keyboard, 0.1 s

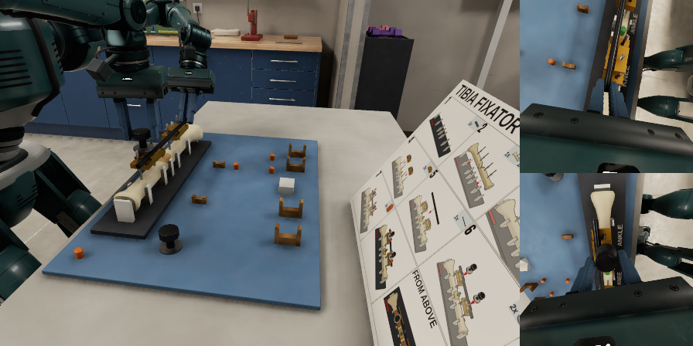R -220 234 588, 0 100 0, -100 0 -3, 39. L -176 271 782, -8 82 -57, -99 0 15, 10. Base. Camera 1225, 1 47 88, 100 -2 0

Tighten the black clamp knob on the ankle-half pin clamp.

R> w1 q11 L> x9
